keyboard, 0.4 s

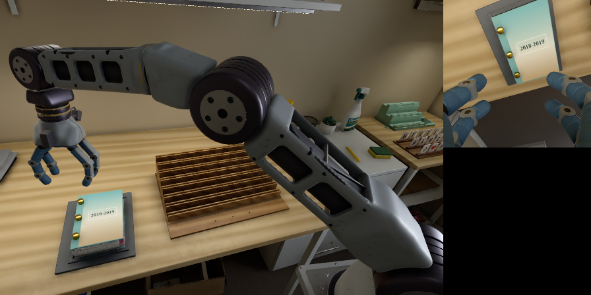R -318 437 444, 1 99 -12, 100 -1 3, 69, tips 18 -43 147, 18 43 147, -18 43 147, -18 -43 147. Base. Camera 1458, 6 58 81, 100 -10 0

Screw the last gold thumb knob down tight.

esc
